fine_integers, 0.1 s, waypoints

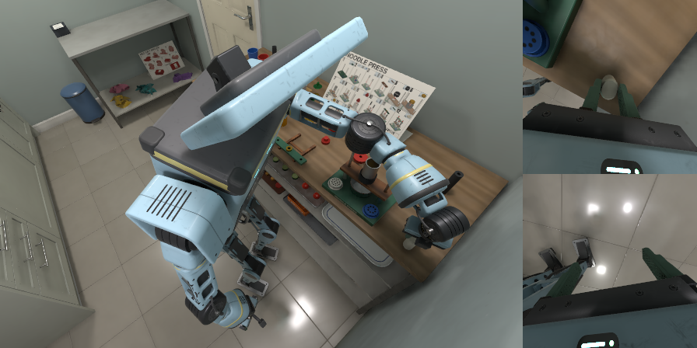R 118 -301 393, 0 0 -100, -2 -100 0, 110. L 608 60 921, 4 25 -97, 99 -15 0, 30. Base. Camera 324 -392 1716, -29 53 -80, 92 38 -8
11792,-30050,39299,-31400,243,-47,11000,60767,6016,92063,-22482,-19235,-2849,3037,0,0,0

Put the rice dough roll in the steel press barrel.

11764,-30022,39328,-31417,-1,-8,11000,60768,6018,93063,-22488,-19244,-2831,2880,-29,22,4
